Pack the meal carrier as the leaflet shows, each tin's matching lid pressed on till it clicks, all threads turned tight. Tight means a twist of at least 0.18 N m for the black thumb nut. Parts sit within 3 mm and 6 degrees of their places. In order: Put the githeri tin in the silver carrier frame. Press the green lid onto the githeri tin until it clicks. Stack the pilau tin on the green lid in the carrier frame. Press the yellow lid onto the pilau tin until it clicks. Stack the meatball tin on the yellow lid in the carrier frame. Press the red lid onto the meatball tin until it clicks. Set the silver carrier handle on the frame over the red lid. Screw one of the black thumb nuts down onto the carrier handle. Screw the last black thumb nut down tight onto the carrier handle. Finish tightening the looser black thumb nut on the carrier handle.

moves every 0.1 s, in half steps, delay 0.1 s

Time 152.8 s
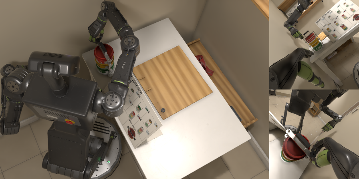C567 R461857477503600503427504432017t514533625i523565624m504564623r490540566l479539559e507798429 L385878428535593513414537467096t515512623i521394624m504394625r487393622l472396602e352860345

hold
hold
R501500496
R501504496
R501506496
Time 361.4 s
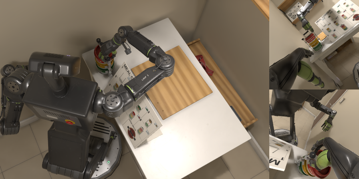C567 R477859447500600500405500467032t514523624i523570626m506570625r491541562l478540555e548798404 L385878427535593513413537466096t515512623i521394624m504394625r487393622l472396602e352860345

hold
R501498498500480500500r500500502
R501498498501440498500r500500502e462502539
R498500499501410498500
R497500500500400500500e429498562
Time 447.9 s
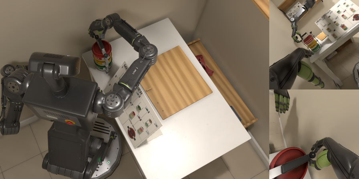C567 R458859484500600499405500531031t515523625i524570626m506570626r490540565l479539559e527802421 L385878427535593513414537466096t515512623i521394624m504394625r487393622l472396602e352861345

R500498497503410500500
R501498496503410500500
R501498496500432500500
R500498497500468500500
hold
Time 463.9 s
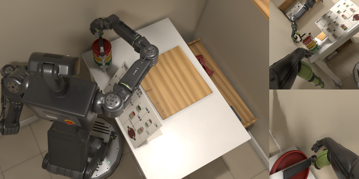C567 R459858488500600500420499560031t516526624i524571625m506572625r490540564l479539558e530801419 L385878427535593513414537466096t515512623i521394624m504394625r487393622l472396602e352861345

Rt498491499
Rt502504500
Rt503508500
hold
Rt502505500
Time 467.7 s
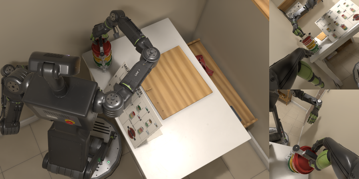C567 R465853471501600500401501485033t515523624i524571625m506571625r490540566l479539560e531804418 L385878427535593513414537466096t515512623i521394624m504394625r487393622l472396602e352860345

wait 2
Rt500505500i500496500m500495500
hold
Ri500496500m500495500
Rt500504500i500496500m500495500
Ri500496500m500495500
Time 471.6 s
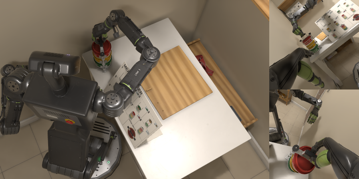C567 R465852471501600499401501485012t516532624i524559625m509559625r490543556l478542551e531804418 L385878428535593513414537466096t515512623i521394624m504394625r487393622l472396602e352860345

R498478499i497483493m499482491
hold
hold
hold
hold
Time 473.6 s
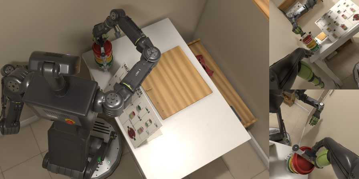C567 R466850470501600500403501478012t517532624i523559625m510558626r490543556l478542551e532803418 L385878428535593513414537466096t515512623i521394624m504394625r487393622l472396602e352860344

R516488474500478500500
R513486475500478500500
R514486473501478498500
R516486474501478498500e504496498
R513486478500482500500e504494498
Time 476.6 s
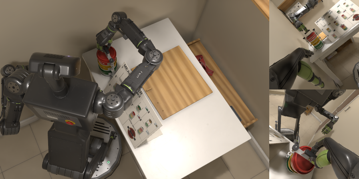C567 R472852459501600501415501448013t518531624i523559625m509559626r490543556l478542551e534805416 L386878427535593513413537467096t515512623i521394624m504394625r487393622l472396602e352861345

R499504502500500500500t499496500i500505501m501505500
Rt497490499i500513500m500515499r500498504l501498503
Rt497490499i500510500m500512499r500499503l500499503
Rt497495500i500506500m498507500r500498507l501498506
Rt499500500r500499504l500499503
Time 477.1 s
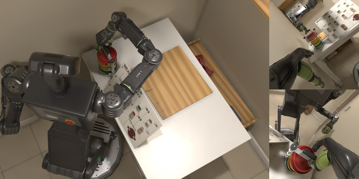C567 R472853460501600501415501447037t516520624i523571625m510572625r490541559l478541553e534805416 L385878428535593513414537466096t515512623i521394624m504394625r487393622l472396602e352861345

R501500498m497499500l500500502
Rt500502500r500500502l501499503
Rr500500502
R500496497r500500502
Rr500500502l500500501
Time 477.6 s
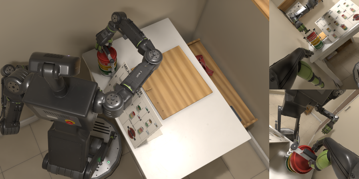C567 R472853460501600500415501448035t515522624i523571625m506571625r490540564l479539559e534805416 L385878428535593513414537466096t515512623i521394624m504394625r487393622l472396602e352861345

R502494497r500500502l500500501
hold
R501494498
hold
R500494497
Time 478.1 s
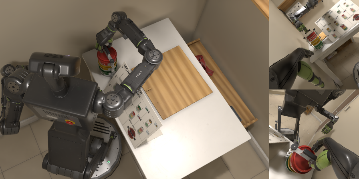C567 R472852460501600501415501448034t515522624i523571625m506571625r490540566l479539560e534805416 L385878427535593513413537467096t515512623i521394624m504394625r487393622l472396602e352861345

R500492497
R500486497
R500474497
R501464496e502478501
R502466497
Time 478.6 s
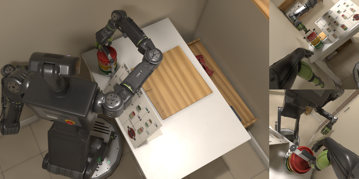C567 R472848460501600501415501448034t515522624i523571625m506571625r490540566l479539560e534804416 L385878427535593513413537467096t515512623i521394624m504394625r487393622l472396602e352861345

R501476498
R501488498
R500494497
hold
hold
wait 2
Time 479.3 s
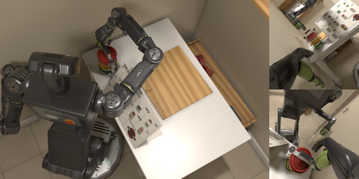C567 R472844460501600501415501448034t515522624i523571625m506571625r490540566l479539560e534801416 L385878427535593513414537466096t515512623i521394624m504394625r487393622l472396602e352860345

hold
R500500497
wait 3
R497498508500492500500t500503500i500499500m500499500
R489498522500482500500t500509498i500496499m500496499r500500498l500501498
R479498544500466500500t500504500i500498500m500499500r500500499l500501500
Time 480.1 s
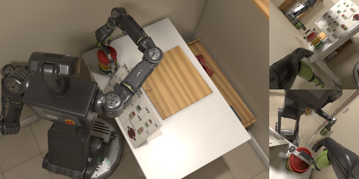C567 R471845460501600500416501446034t515522624i523571625m506571625r490540566l479539560e533801417 L385878427535593513413537467096t515512623i521394624m504394625r487393622l472396602e352860345

R470502560500454500500t500499500i501500500r500500501
R472512554500456500500t500496501i500501501m500501501r500500501l501500501
R481522538501468498500r500500501
R493522517501484498500
R500518503501494498500
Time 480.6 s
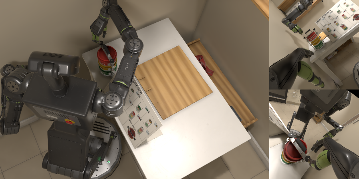C567 R465847473500600499439500421031t515524624i524570626m506570625r490540566l479540560e508800429 L385878428535593513414537466096t515512623i521394624m504394625r487393622l472396602e352860345

R502510497
hold
hold
R501498498
R501500498
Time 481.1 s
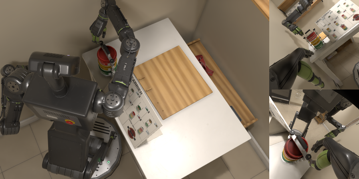C567 R465850474501600500441500419031t515524624i523570626m506570625r490540566l479540560e506801429 L385878427535593513414537466096t515512623i521394624m504394625r487393622l472396602e352860345

R504508498
R504520498
R502532497
R500536497e496510499
R501528498e497508498
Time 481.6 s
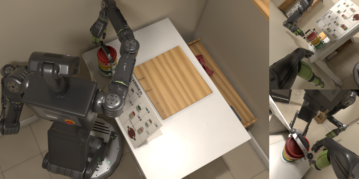C567 R465855474501600500441501419031t515524624i523570626m506570625r490540566l479540560e506803429 L385878427535593513414537466096t515512623i521394624m504394625r487393622l472396602e352860345

R501516498
R502508497
hold
hold
hold
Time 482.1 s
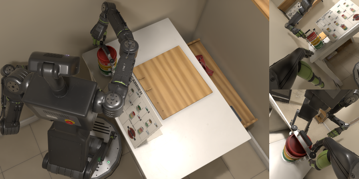C567 R465859474501600500441501419031t515524624i523570626m506570625r490540566l479540560e505805429 L385878427535593513414537467096t515512623i521394624m504394625r487393622l472396602e352860345

hold
R500496497502500501500t500504500i500494500m500495500
R498496499500500503500t500511500i500488500m500488500
Rt500511500i500491500
R500498497t500506500i500498499m500494500
Rt501512496i499492497m499495497r500500499l500500499
Rt503525490i498486495m499489494r500500497l500500497
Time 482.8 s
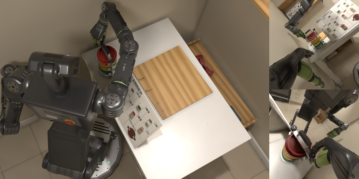C567 R465859474500600500441500419020t515528625i524563626m507563627r490540566l479540560e505805429 L385878427535593513414537467096t515512623i521394624m504394625r487393622l472396602e352860345

Rm499489494
Rt503525490i497486495r500500497
Rm500489494r500500497l501500498
Rt503528488i497484494m500487493l501501498
R500496497500506500500t504533485i497482493m499485492r500500497l501501498
R501496498500528500500t505535484i497481492m499484492r500500497l500500498
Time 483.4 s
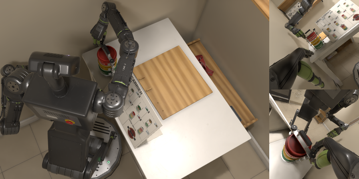C567 R465859474500600500441500419017t515530624i524562626m506562625r490540561l479540556e505805429 L385878427535593513414537467096t515512623i521394624m504394625r487393622l472396602e352860345

R501496498502548501500l500500498
R500496497502536501500r500501497l500500498
hold
Rt510534484m499483492l500501498
R498496499500502500500
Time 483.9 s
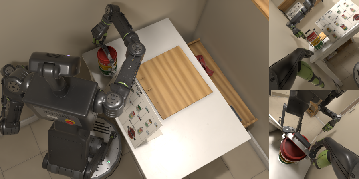C567 R465859474500600500423500436016t511531623i526560625m506563625r490541558l479540553e513807427 L386878427535593513413537466096t515512623i521394624m504394625r487393622l472396602e352860345

Rr499501499
R500496497
R500496497500504500500
R500496497500522500500t511534484i494482493r500502499
R500496497500538500500e542500483
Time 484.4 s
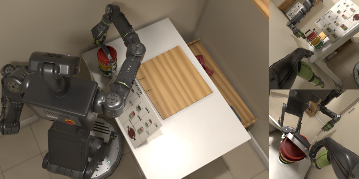C567 R465859474500600500422500437015t512531623i526560625m506563625r490542556l478541551e513807426 L385878427535593513414537466096t515512623i521394624m504394625r487393622l472396602e352860345

R500496497502530501500
Rt514534484
R498496499
R498496499500502500500
hold
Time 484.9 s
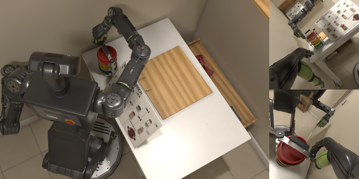C567 R465859474500600500412500452016t512531624i524561625m507562625r490543556l478541551e519807424 L385878427535593513413537466096t515512623i521394624m504394625r487393622l472396602e352860345

Rt514534484m499484492
R498496499500504500500
R498496499500524500500
R498496499502540501500
R498496499502530501500
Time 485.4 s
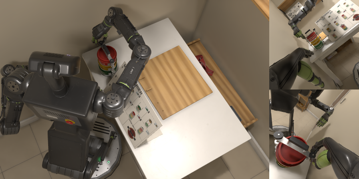C567 R465859474500600500409500459016t513530624i524561625m507562625r490543556l478541551e521807423 L385878428535593513414537466096t515512623i521394624m504394625r487393622l472396602e352860345

hold
Rt516534484
R499496502500504500500
hold
hold
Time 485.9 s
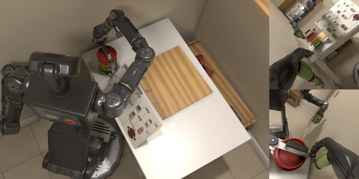C567 R465859474500600500404500471016t511530623i524560625m508563625r490543556l478541551e525808421 L385878427535593513413537466096t515512623i521394624m504394625r487393622l472396602e352860345

R498496499502508501500t518534484
R498496499502514501500
hold
hold
hold
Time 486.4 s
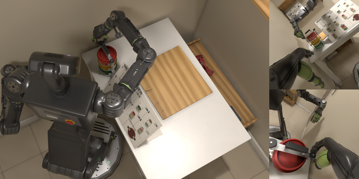C567 R465859474500600500403500476016t511530624i524560625m508563625r490543556l478541551e526808420 L386878427535593513413537467096t515512623i521394624m504394625r487393622l472396602e352860345

Rt511518495i498491497m498491497
Rt499500500i500499500m500499500
Rt500498500i500502500m500502500
Rt500497500i500505500m501504500
Rt503494500i500509500m500508500r500499502l500499502
Rt504494500i500509500m499506500r500496503l501497503
Rt504497500i499506500m499503500r500499505l500498505
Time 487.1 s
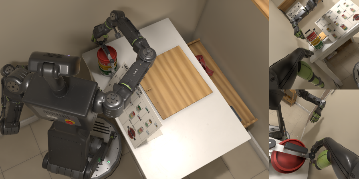C567 R464859474500600500403500477025t511526624i525565625m508567625r490543556l478541551e526808420 L385878428535593513414537466096t515512623i521394624m504394625r487393622l472396602e352860345

Ri499501500r500499503
Rt501501500r500501505l500500502
Rr500499505l501500502
Rt500501500r500499505
R501498498r500500502l501500502
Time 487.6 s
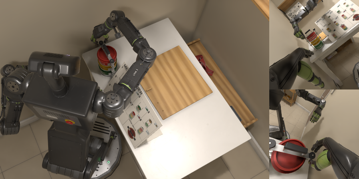C567 R464859474500600500403500477032t515523624i524570625m507570625r490541563l478539556e527808420 L385878427535593513414537466096t515512623i521394624m504394625r487393622l472396602e352860345

Rr500500501l500500502
hold
R501498498500480500500
R503500500501442498500e444488531
R501500498501416498500
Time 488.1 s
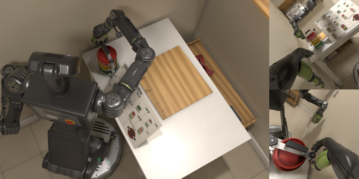C567 R465859474500600500406500466032t515523624i524570625m507570625r490540566l478539559e525808421 L385878427535593513413537466096t515512623i521394624m504394625r487393622l472396602e352860345

R500498500500406500500
R500496497500426500500
R501496496500464500500
hold
hold
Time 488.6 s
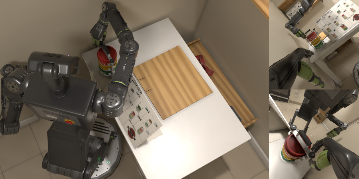C567 R465859474499600500440500420032t515523624i524570625m507570625r490540566l478539559e506805429 L385878428535593513414537467096t515512623i521394624m504394625r487393622l472396602e352861345

hold
hold
R498498499t500505500i500494500m500494500
Rt500511500i500488500m500488500
R501498498m500488500
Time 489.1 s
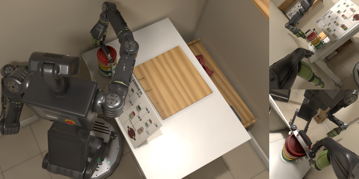C567 R465859474500600500440500420026t515526624i524567626m507567625r490540566l478539559e505805429 L385878428535593513414537466096t515512623i521394624m504394625r487393622l472396602e352861345

Rt500509501i500499500m500495500
Rt502511496i498493497m499495497r500500499
Rt503525489i497486494m499489493r500500497l501501498
Rt504528487i497483493m499486492
Rt503522491i498486495m499489494r500500497l501501497
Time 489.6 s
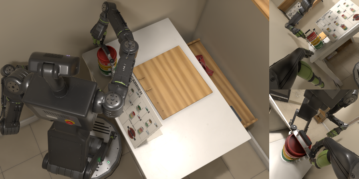C567 R465859474500600500440500420017t514531624i524563626m506563625r490540564l479539558e505805429 L385878427535593513414537466096t515512623i521394624m504394625r487393622l472396602e352861345

Rt504526490i497484494m499487494r500500497
Rt504530487i497482493m499485493l500500498
Rt504523491i497486495m500489495r500500497l500500498
Rt504525491i497485495m500488495l500500498
Rt504523491i497486495r500501497l500501498
Rt504525491i497485495r500501497l500501498
Rt504524491l500501498
R501498498500504500500t504523491m499488495r500501498l500501498
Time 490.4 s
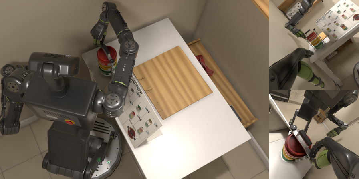C567 R465859474500600500440500420017t514531624i524563625m506563625r490541558l478541553e505805429 L385878427535593513414537467096t515512623i521394624m504394625r487393622l472396602e352861345

R501498498500526500500t504527489i498483494m499487494
R501498498500546500500t505530487i497482493m499485493r499501499e553506484
R501496498500536500500t506533485i497480492m499483492r499502499
R501496498500516500500
Rt509532485
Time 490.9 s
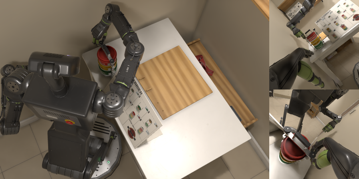C567 R465859474500600500424500435016t511532623i525563625m505562625r490542556l478542551e512806427 L385878427535593513414537467096t515512623i521394624m504394625r487393622l472396602e352860345

R498496499502500501500t510532485
hold
R500496497502504501500
R500496497500522500500
R500496497500540500500
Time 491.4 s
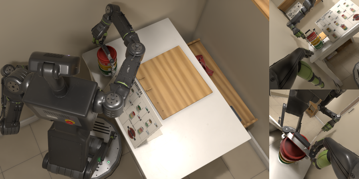C567 R465859474500600500422500437014t511532623i527562625m504561625r490543556l478542551e513807427 L385878427535593513414537467096t515512623i521394624m504394625r487393622l472396602e352860345

R500496497500530500500t511532485i494480492
hold
Rt514532485
hold
Rt512525491i496485495m501489495
Rt504509498i498495499m500496499
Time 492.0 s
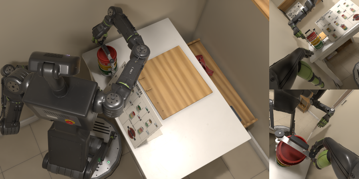C567 R465859474500600500412500452014t509532623i526561625m505561625r490543556l478542551e519808424 L385878427535593513414537466096t515512623i521394624m504394625r487393622l472396602e352860345

Rt500499500i500501500m500501500
Rt500497500i500503500m499503500
Rt500496499i500505499m499505499
R501498498500502500500t504490500i499511499m500512500r500498504l501498502
Rt505491501i498510500m501509501r500499503l501497503
Ri498506501m502506501r500498507l500499504
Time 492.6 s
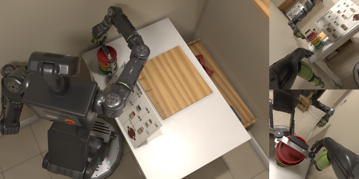C567 R464859475500600500412500453031t511524623i525570625m504570625r490542557l478541552e519808424 L385878428535593513414537466096t515512623i521394624m504394625r487393622l472396602e352860345

Rt503498501r500500504l500499503
Rr500499503
Rt501501500r500500502l500500502
Rr500500502l501500502
Rr500500502
Rr500500502l501500502
R501496498
R501492498l500500502
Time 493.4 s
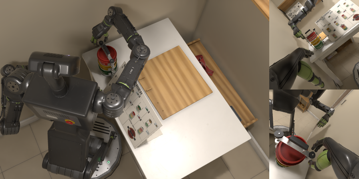C567 R465859474500600500412500453038t514520624i524573626m506573625r490541564l479539558e519808424 L385878427535593513414537466096t515512623i521394624m504394625r487393622l472396602e352860345

R501484498r500499501
R502470497e504482501
R502458497e506472502
R502450497
R502446497
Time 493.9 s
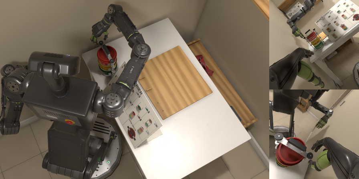C567 R465854474500600500412500453038t514520624i524573626m506573625r490540566l478539560e520804424 L385878428535593513414537466096t515512623i521394624m504394625r487393622l472396602e352860345

R501452498
R500466497
R500480497
hold
hold
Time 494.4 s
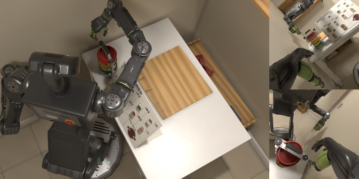C567 R465844474500600500412500453038t514520624i524573626m506573625r490540566l478539560e520799425 L385878427535593513414537466096t515512623i521394624m504394625r487393622l472396602e352860345

hold
R502500497500490500500t501502500i500497500m500499500
R502502497500476500500t501511498i499493498m500494498r500500498l500500498
R502504497501456498500t501504500i500497500m500498500r500500499l501500500
R501506496501442498500t501512498i499493499m500493499r500500498l501500498
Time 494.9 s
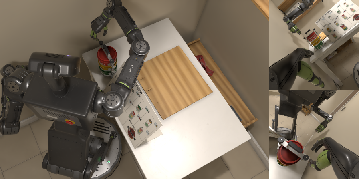C567 R465844474500600500418500443028t515526623i523569625m506570624r490540565l478539559e518799426 L385878427535593513413537467096t515512623i521394624m504394625r487393622l472396602e352860345

R501516496501450498500t500500501i500499500m500499500r500500501l500500501
R501524496500468500500t499496501i500502500m500501500l500500501
R503524495500484500500m500503501
R504518498e493502500
hold
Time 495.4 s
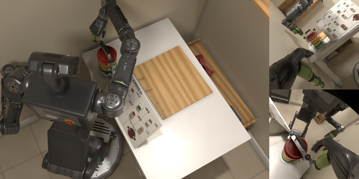C567 R465849474500600500441500419030t515525624i523569625m506570625r490540566l479539560e507801429 L385878428535593513414537467096t515512623i521394624m504394625r487393622l472396602e352860345

R501502498
hold
hold
R501508496
R501520496
